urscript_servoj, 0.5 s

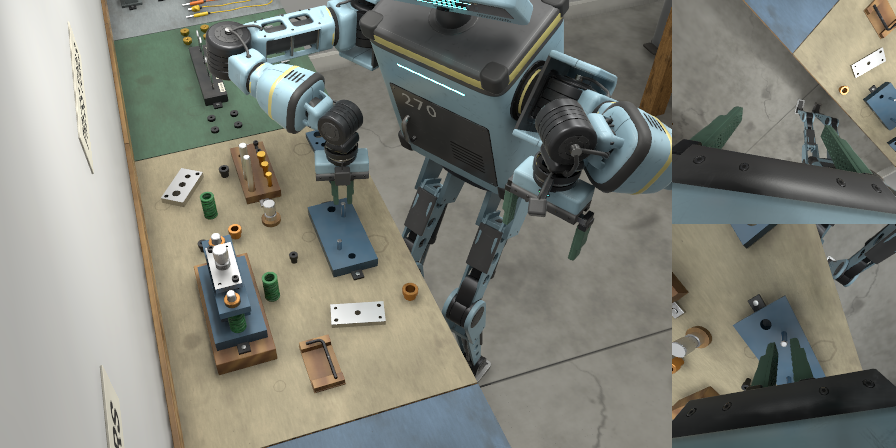R joints 116 27 -100 126 -91 81 54, 339 -76 962, 0 -1 -100, -70 71 -1, 19. L joints 146 72 -93 109 112 -115 42, 376 398 1204, 0 0 -100, 0 -100 0, 110. Torso joints 458. Base. Camera 1163 718 2060, -49 -49 -72, -68 74 -4
servoj([2.0172, 0.4750, -1.7510, 2.2031, -1.5862, 1.4218, 0.9395]) # right
rq_move(212) # right
servoj([2.5406, 1.2545, -1.6151, 1.8996, 1.9555, -2.0134, 0.7295]) # left
rq_move(0) # left
set_torso([0.458])
set_base([0.000, 0.000, 0.0000])

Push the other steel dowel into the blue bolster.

servoj([2.0285, 0.4738, -1.7602, 2.2030, -1.5808, 1.4123, 0.9395]) # right
rq_move(255) # right
set_base([0.000, 0.000, -0.0001])
